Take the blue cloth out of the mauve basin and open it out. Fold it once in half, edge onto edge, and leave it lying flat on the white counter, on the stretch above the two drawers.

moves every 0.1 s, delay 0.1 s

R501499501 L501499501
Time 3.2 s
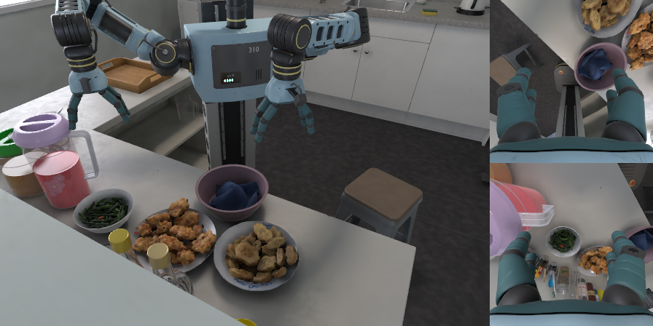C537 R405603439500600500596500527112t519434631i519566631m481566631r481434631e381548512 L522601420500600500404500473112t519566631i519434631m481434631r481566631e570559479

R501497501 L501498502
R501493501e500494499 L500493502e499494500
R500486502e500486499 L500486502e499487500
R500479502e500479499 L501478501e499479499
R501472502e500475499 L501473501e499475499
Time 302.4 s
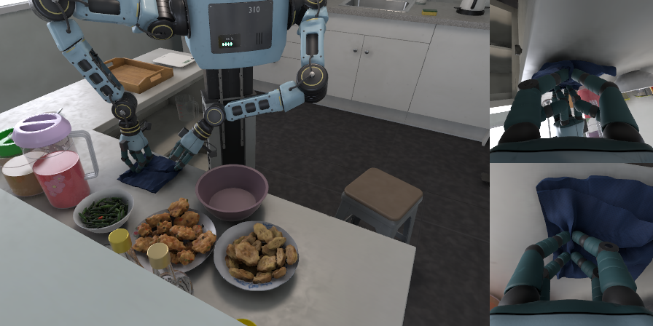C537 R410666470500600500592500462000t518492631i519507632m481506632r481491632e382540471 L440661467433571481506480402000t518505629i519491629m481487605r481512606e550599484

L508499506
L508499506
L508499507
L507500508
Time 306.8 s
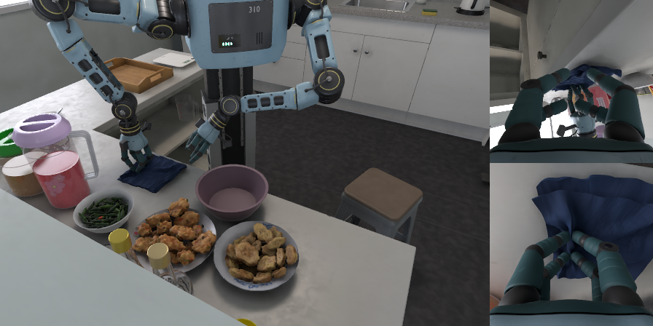C537 R410666470500600500592500462000t518492631i519507632m481506632r481491632e382540471 L452659480432571481506479402023t519530631i519491631m481487605r481512606e564603488

L521468502
L522467501e523480493
L520468500
L514478500
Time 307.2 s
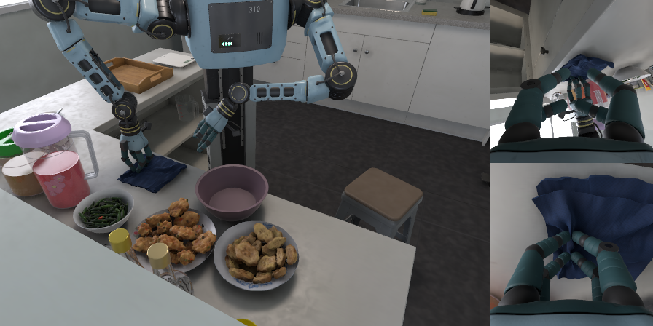C537 R410666470500600500592500462000t518492631i519507632m481506632r481491632e382540471 L460648481433571480507479402023t519530631i519491631m481487605r481512606e572598487

L507489500
hold
hold
hold
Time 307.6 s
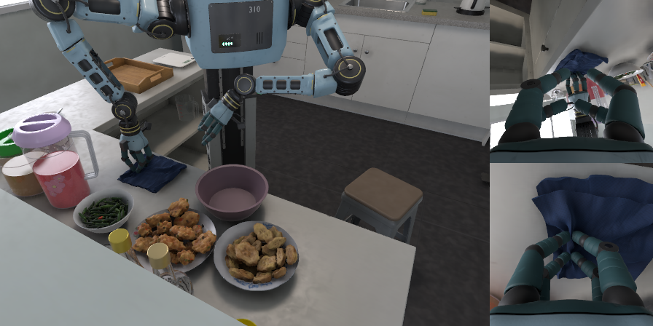C537 R410666470500600500592500462000t518492631i519507632m481506632r481491632e382540471 L463643481433571481506480402023t519530631i519491631m481487605r481512606e576595486

R500501502t500525485i500464474m500464473r500536474
R500500502t500509494i500483489m500483488r500517489
R500499502t500489499i500509498m500509498r500492498
R500498502t500482500i500518499m500519499r500483499
Rt500479501i500522500m500522500r500480500
R501497501t500487501i500516501m500517501r500485501
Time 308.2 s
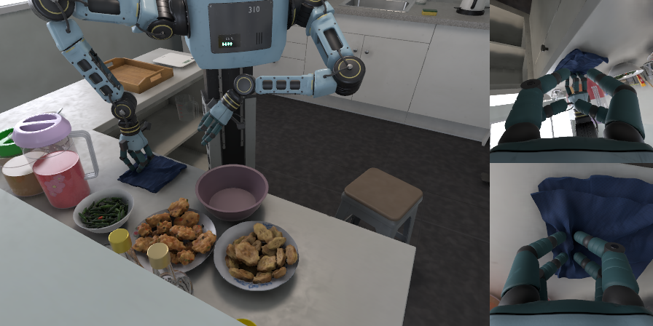C537 R410665470500600500592500462019t518481631i519516630m481515631r481484630e382539471 L463643481433571481506480402023t519530631i519491631m481487605r481512606e576595486

R501497501t500496500i500507500m500507500r500494500
R500497501i500501500r500499500
R500496501
R501495501
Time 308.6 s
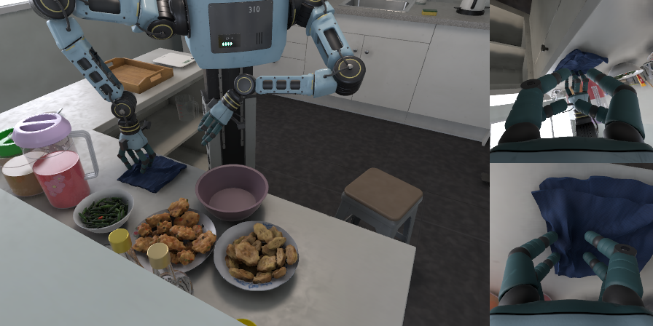C537 R410665470500600500592500462037t518473631i519527631m481527631r481474631e383538470 L463643481433571481506480402023t519530631i519491631m481487605r481512606e576594486

R501492501
R501489502
R500486502
R500485501
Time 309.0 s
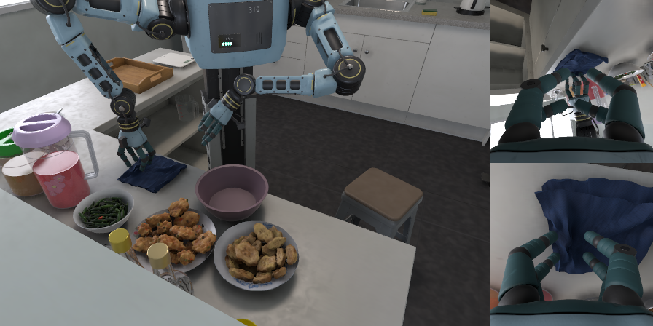C537 R410662470500600500592500462037t518473631i519526631m481527631r481474631e384536470 L463643481433571481506480402023t519530631i519491631m481487605r481512606e576594486

R500489501
hold
hold
hold
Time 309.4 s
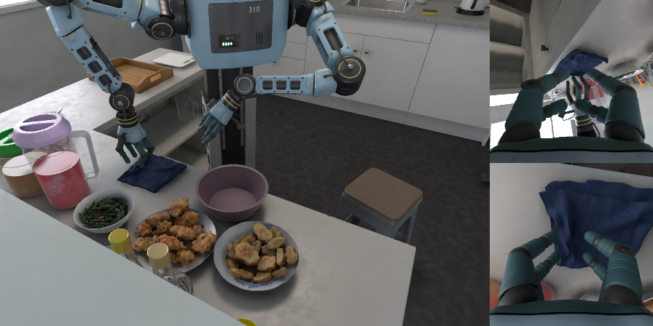C537 R410658470500600500592500462037t518473631i519526631m481527631r481474631e386531470 L463643481433571481506480402023t519530631i519491631m481487605r481512606e576595486

L501499501
R501496501e501496499 L501495502e500495499
R501489502e501490499 L501489502e500488499
R501480501e501481499 L501481501e500480499
R500473501e502473500 L500473501e500475499
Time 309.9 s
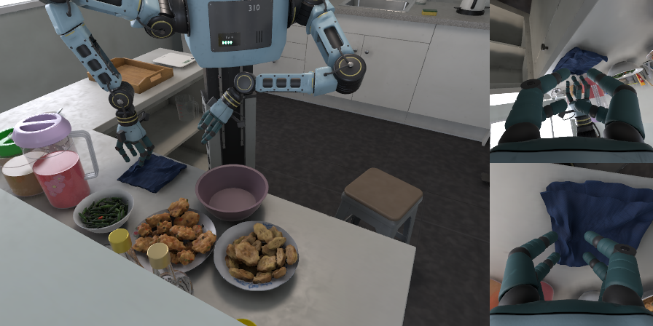C537 R410656470500600500592500462037t518473631i519526631m481527631r481474631e387529470 L463640481433571481506480402023t519530631i519491631m481487605r481512606e576593486

R500468501e504468500 L500469501e500473499
R500470502e502470500 L500470502e500473499
R501472502e501472500 L501471502e500473499
R501474501e500475500 L501474501e500474500
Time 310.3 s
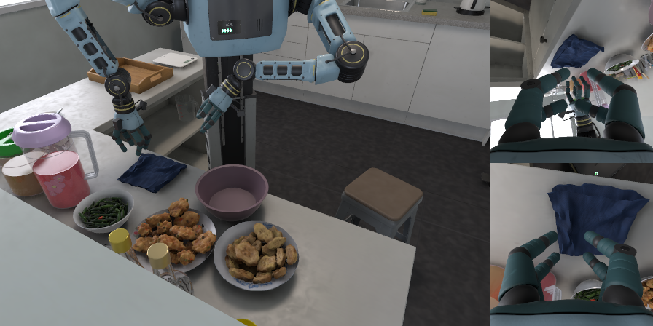C537 R410646470500600500592500462037t518473631i519526631m481527631r481474631e387519470 L463630481433571481506480402023t519530631i519491631m481487605r481512606e576584485

R501474501e501474499 L501474501e500474500
R501475501e500475499 L501475501e500475500
R501476502e500476499 L501476501e500475500
R501475502e500476500 L501476501e500475500
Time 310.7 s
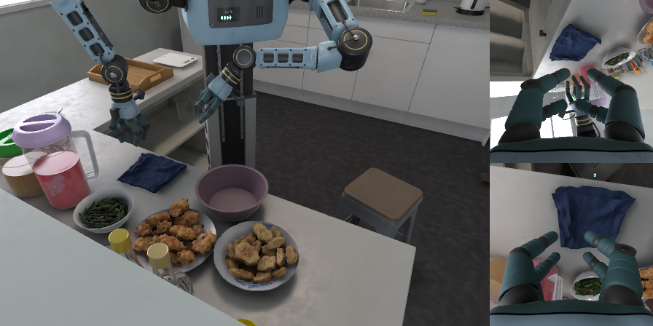C537 R410637470500600500592500462037t518473631i519526631m481527631r481474631e388510470 L463621481433571481506480402023t519530631i519491631m481487605r481512606e576575485

R500476501e499477500 L500476501e500476500
R500480501e497482499 L500480502e499477501
R500488501e496490499 L500488502e499484501
Le500492501
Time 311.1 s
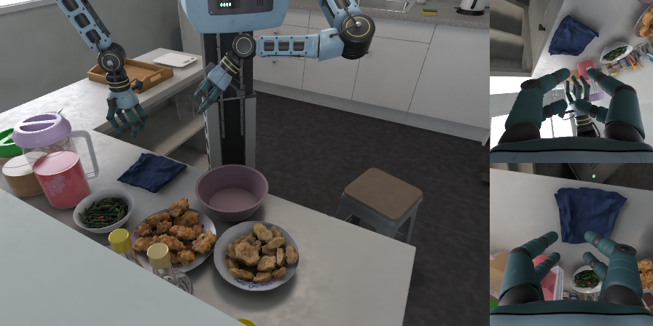C537 R410629470500600500592500462037t518473631i519526631m481527631r481474631e387502470 L463613481433571481506480402023t519530631i519491631m481487605r481512606e576566485

L501499501
hold
hold
hold
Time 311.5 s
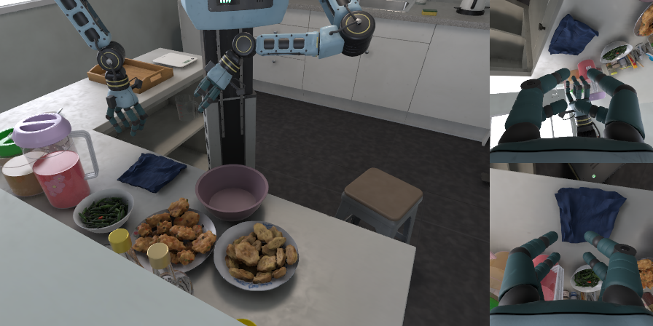C537 R410629470500600500592500462037t518473631i519526631m481527631r481474631e386501470 L463613481433571481506480402023t519530631i519491631m481487605r481512606e576564486

hold
Re497501504
Re492503510
Re487505516
R502500500t500505500i500495500m500495500r500505500e485508518
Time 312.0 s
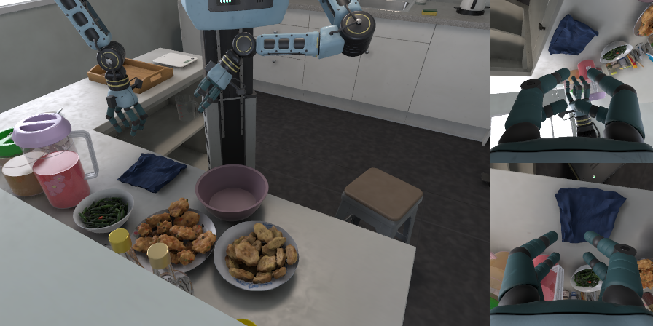C537 R410629470500600500592500462037t518473631i519526631m481527631r481474631e385501472 L463613481433571481506480402023t519530631i519491631m481487605r481512606e576564486

R509509492500502500500e485520510
R516518483500504500500t500505500m500495500e484536505
R522525476500505500500t500505500i500495500m500495500r500505500
R523527473500505500500t500505500i500495500m500495500r500505500
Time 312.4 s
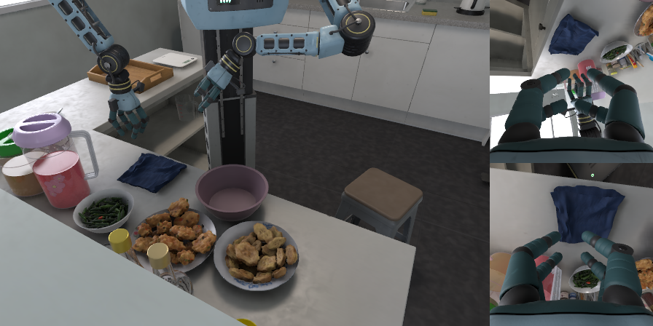C537 R412632468500600500592500460028t518478631i519522631m481522631r481478631e380508476 L463613481433571481506480402023t519530631i519491631m481487605r481512606e576564486

R523528473499505500500t500505500m500495500
R522527474499506500500t500505500i500495500m500495500r500505500
R521526476499505500500t500505500i500495500m500495500r500504500
R520526477499504500500t500505500m500495500r500504500
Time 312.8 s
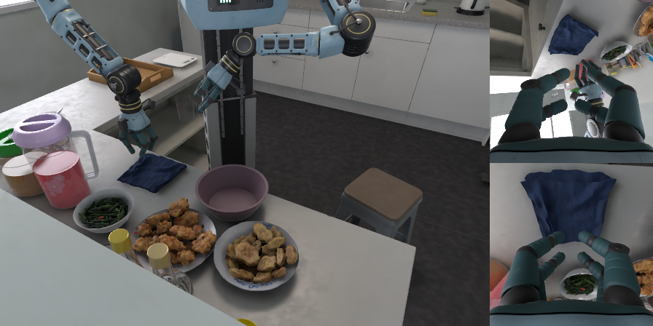C537 R420642458500600501589500454018t518484631i519517631m481517631r481483631e373533484 L463613481433571481506480402023t519530631i519491631m481487605r481512606e576564486

R520526479t500505500i500495500m500495500r500504500
R520526481499501500500i500495500m500495500r500504500
R518525482r500504500
R516524485t500506498i500491497m500491497r500509497
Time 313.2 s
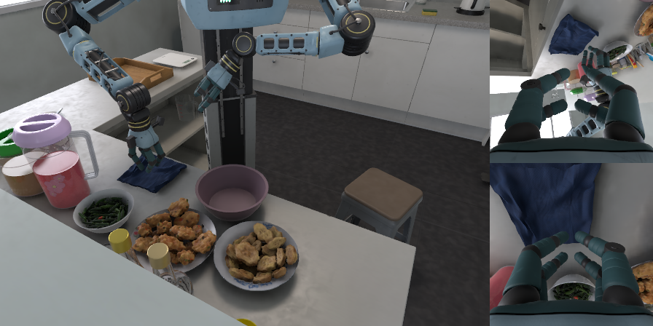C537 R427651450500600501587500451007t518489631i519512631m481512631r481487631e377558494 L463613481433571481506480402023t519530631i519491631m481487605r481512606e576564486

R512522490t500501500i500499500m500499500r500502500
R508519495
R505516498t500498501
R504513498
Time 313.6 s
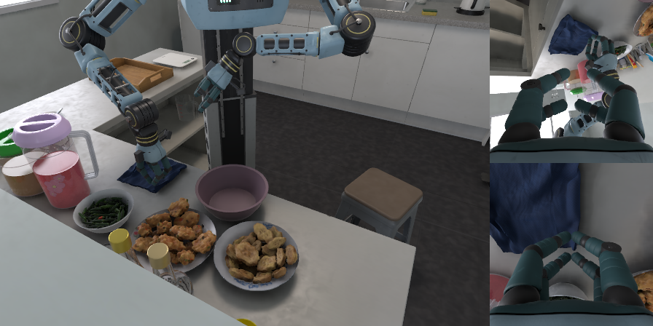C537 R431660446500600501587500451000t518492631i519508630m481508630r481491630e384569494 L463613481433571481506480402023t519530631i519491631m481487605r481512606e576564486

R504511499
R504509499
hold
hold
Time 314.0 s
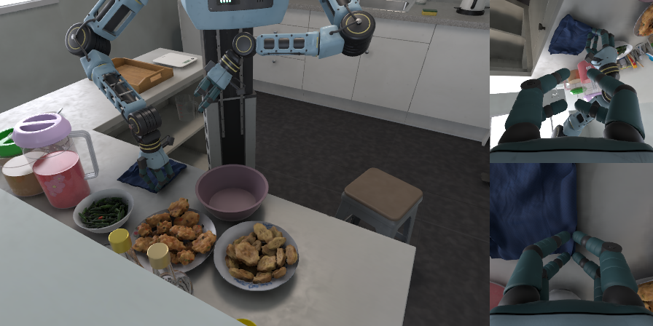C537 R433664445500600500587500451002t518491631i519509631m481509631r481491631e387572494 L463613481433571481506480402023t519530631i519491631m481487605r481512606e576564486

R500500501
hold
hold
R500490501
R499480502
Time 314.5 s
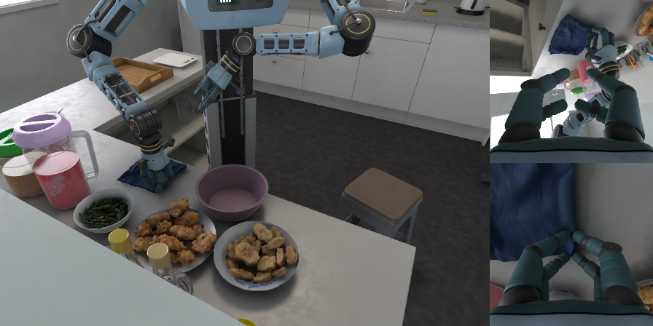C537 R433665445500600500587500451002t518491631i519509631m481509631r481491631e387573494 L463613481433571481506480402023t519530631i519491631m481487605r481512606e576564486

R494471506
R489468510
R481467515
R475466519
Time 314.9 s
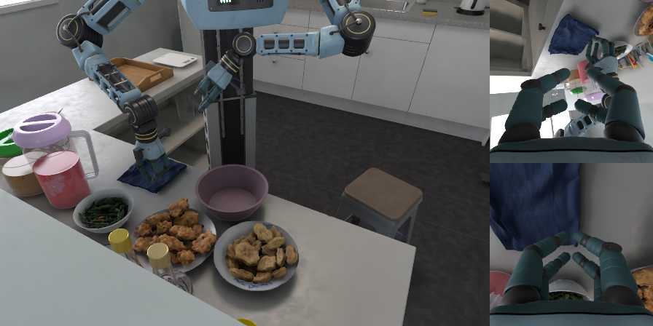C537 R430655446500600500587500451002t518491631i519509631m481509631r481491631e382566494 L463613481433571481506480402023t519530631i519491631m481487605r481512606e576564486

R471466522
R470466524
R469470528e502390445
R467474533503499499500
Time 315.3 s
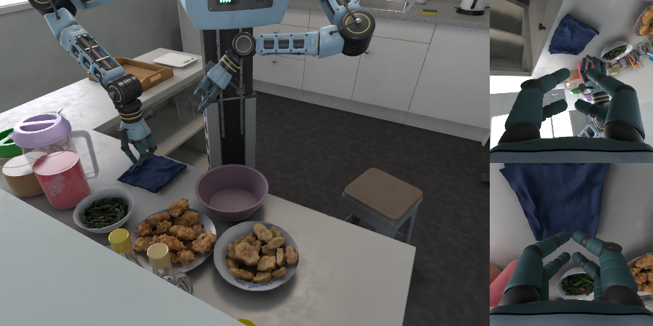C537 R419643454500600499587499451003t518491631i519509631m481509631r481491631e373543490 L463613481433571481506480402023t519530631i519491631m481487605r481512606e576564486

R460476536504500499500
R455475538504501499500
R453476539503501499500
R453477540503501499500
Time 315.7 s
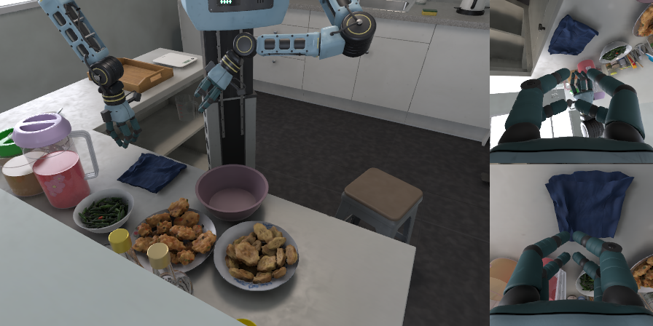C537 R406635465502600502587500451003t518491631i519509631m481509631r481491631e379511475 L463613480432571481506480402023t519530631i519491631m481487605r481512606e576564486

R455478539503500499500
R458479536503500499500
R472485525
R486492514
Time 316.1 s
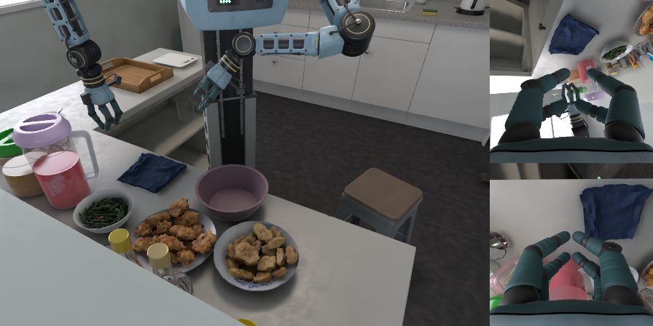C537 R390628478504600505587499451003t518491631i519509631m481509631r481491631e384497477 L463613481433571481506480402023t519530631i519491631m481487605r481512606e576564486

hold
hold
hold
Rt500494500i500506500m500506500r500494500 Lt496492503i500499493
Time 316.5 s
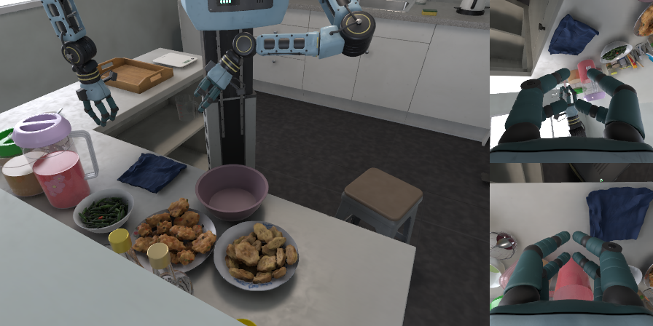C537 R388627480503600506587500451003t518491631i519509631m481509631r481491631e385495478 L463613481433571481506480402023t519530631i519491631m481487605r481512606e576564486

Rt500482500i500518500m500518500r500482500 Lt486476503i500497477
Rt500471500i500529500m500529500r500471500 Lt484472501i500497478
Rt500468500i500534500m500534500r500466500 Lt488480499
Rt500476500 Lt494489497
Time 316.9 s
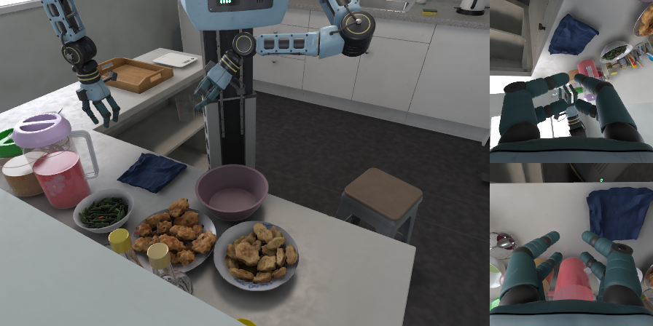C537 R388627480503600506587500451041t518470632i519528631m481528632r481472631e385495478 L463613481433571481506480402002t506507635i519489613m481487605r481512606e576564486

Rt500487499 Lt497495498i500497497
Li500499497
hold
Li500500498
hold
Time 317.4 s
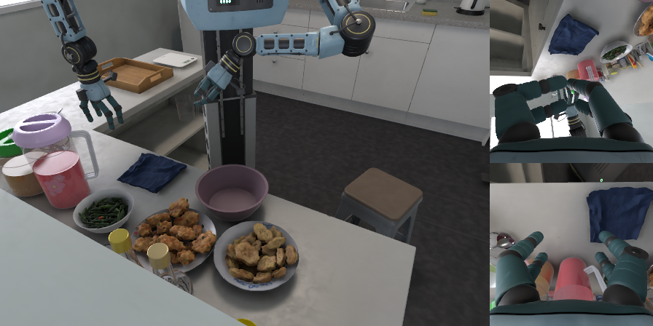C537 R388627480503600506587500451080t518452631i519548631m481548631r481452631e385495478 L463613481433571481506480402000t501500632i519487606m481487605r481512606e576564486

Li500500499
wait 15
Lt501503502i500498503m500499503r500502503
Lt505519506i500488516m500488516r500512515
Lt511542506i500468526m500468526r500532525
Lt514555500i500456523m500456523r500544523
Lt512547494i500460513m500460513r500540513
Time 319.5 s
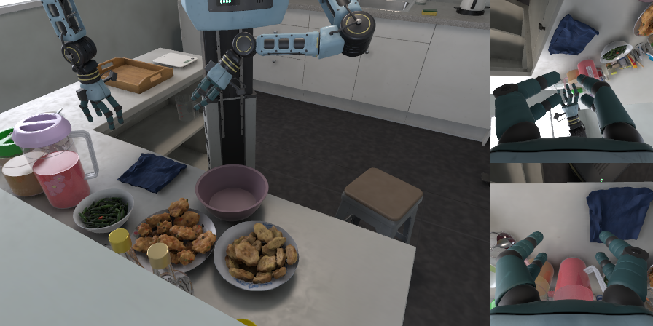C537 R388627480503600506587500451080t518452631i519548631m481548631r481452631e385495478 L463613481433571481506480402038t508526639i519471624m481471624r481529624e576564486

Lt507530493r500526504
Lt504514495i500484499m500485499r500516499
Li500492499m500492499
hold
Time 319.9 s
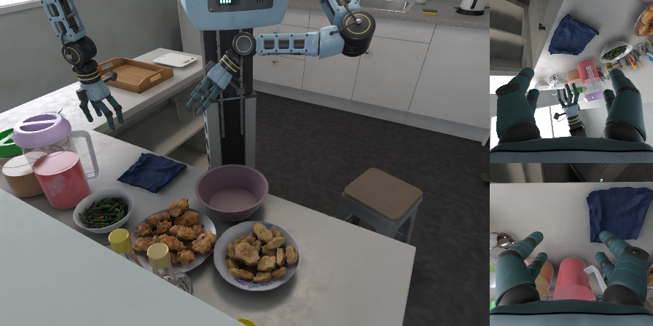C537 R388627480503600506587500451080t518452631i519548631m481548631r481452631e385495478 L463613481433571481506480402111t518564632i519437632m481437632r481563632e576564486

hold
hold
hold
hold
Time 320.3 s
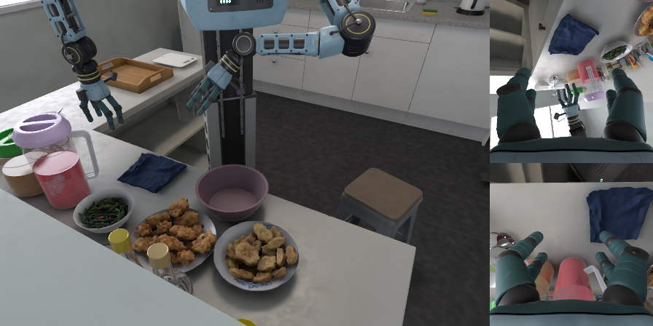C537 R388627480503600506587500451080t518452631i519548631m481548631r481452631e385495478 L463613481433571481506480402112t518566631i519434631m481434631r481566631e576564486

hold
hold
hold
hold
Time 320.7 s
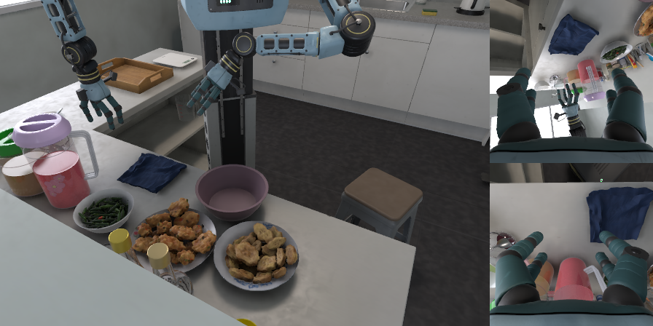C537 R388627480503600506587500451080t518452631i519548631m481548631r481452631e385495478 L463613481433571481506480402112t518566631i519434631m481434631r481566631e576564486

done
